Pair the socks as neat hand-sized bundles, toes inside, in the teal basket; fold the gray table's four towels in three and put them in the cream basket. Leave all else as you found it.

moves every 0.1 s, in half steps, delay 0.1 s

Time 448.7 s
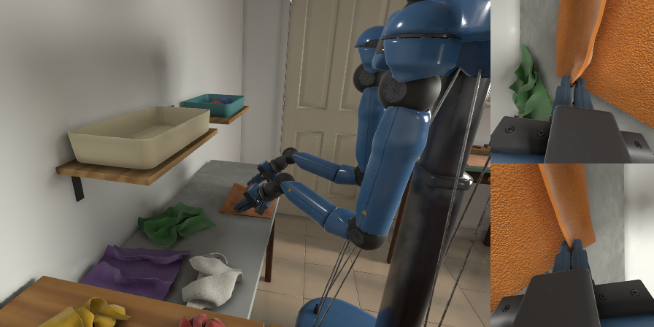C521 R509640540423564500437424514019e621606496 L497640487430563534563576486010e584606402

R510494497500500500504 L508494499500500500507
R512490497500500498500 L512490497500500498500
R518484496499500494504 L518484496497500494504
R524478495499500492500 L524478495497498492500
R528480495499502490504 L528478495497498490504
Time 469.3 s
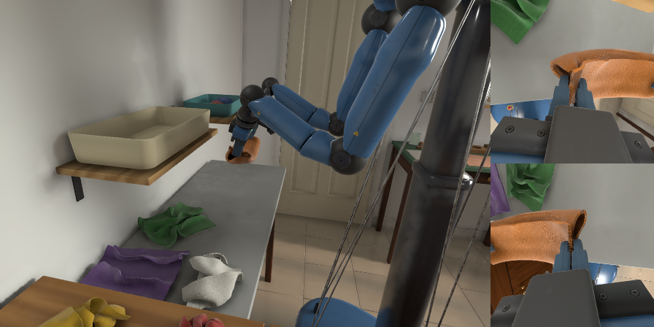C521 R507581530464588470509536593006e593559512 L496581482480588543531465588013e567558412

R498482486503500508500 L498482486501500508500
R497472476503500510500 L497470476501500510500
R496460466503500510500 L496462466501500512500
R495452460503500512500 L495454460501500512500
R493448457504500514500 L493448459502500514500
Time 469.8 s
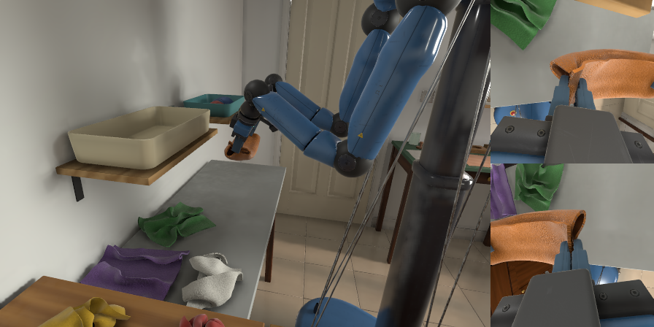C521 R506572523456585473507533594006e596560509 L495572475472585544535466587013e570559408

R492446455504500514500 L493446457502500514500
R493446457504500514500 L493446457502500514500
R493448459504500514500 L493448459502498514500
R493450461502500514500 L493450463502498514500
R493450463504500514500 L493450463502500516500
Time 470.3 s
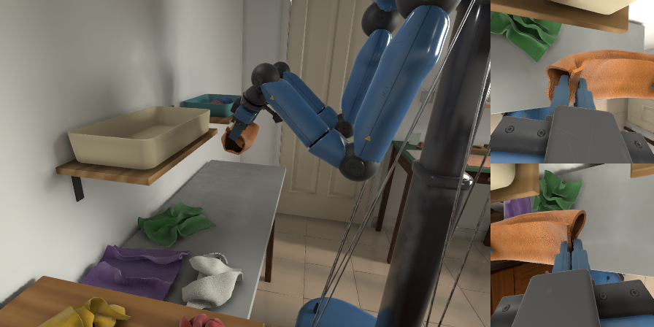C521 R504558511445580476503531595006e597560506 L493558463460580546539469587013e572560405

R491450463504500516500 L491450463502500516500
R491448463504500518500 L491448463502498516500
R491448463504500516500 L491446463502498516500
R491448463504500514500 L491448463502500516500
R491448463503500512500 L489450463501500512500
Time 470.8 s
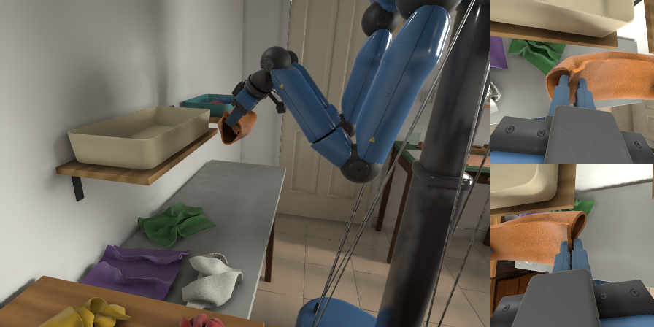C521 R502545501435573479500527596006e594560504 L491545453450573547542473587013e571560403

R487450463503500510500 L486450463501500508500
R482450464501500506500 L482450464501500506500
R474450465500500504500 L474450465500498504500
R466452466500498504500 L466454468
R460462469 L460464471500500502500
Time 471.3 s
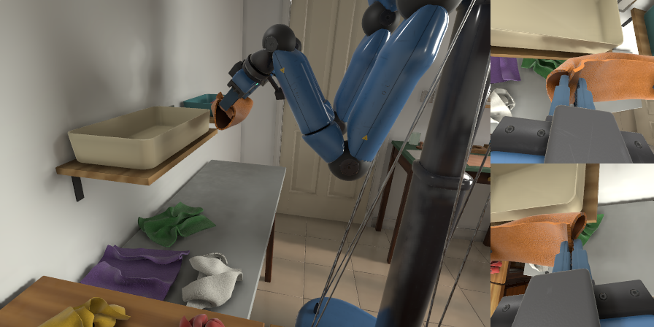C521 R496530490430568481498525597006e581556502 L485530443445569547544475587013e559557404

R456474473500500502500 L456474471
R455486475500500498500 L454484473500500500500
R453492477499500494500 L451492478500500496500
R447496480497500492500 L447496480497500492500
R442498483497500492500 L442498483497500490500
